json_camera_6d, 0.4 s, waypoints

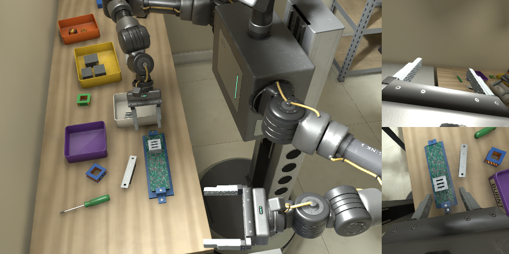R -145 -6 1256, 8 95 30, -99 11 -9, 66. L 39 189 787, -100 3 8, 4 -75 66, 110. Base. Camera 1049, -1 -65 -76
{"right": {"position": [-0.145, -0.006, 1.256], "rotation": [0.117, 0.287, -0.951, -0.990, 0.114, -0.088], "gripper": 0.066}, "left": {"position": [0.039, 0.189, 0.787], "rotation": [-0.080, -0.659, -0.748, 0.035, -0.751, 0.659], "gripper": 0.110}, "base": [0.000, 0.000, 0.000]}

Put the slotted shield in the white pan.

{"right": {"position": [-0.128, 0.015, 1.247], "rotation": [0.140, 0.284, -0.949, -0.985, 0.134, -0.105], "gripper": 0.066}, "left": {"position": [0.039, 0.189, 0.787], "rotation": [-0.080, -0.660, -0.747, 0.036, -0.751, 0.659], "gripper": 0.110}, "base": [0.000, 0.000, 0.000]}
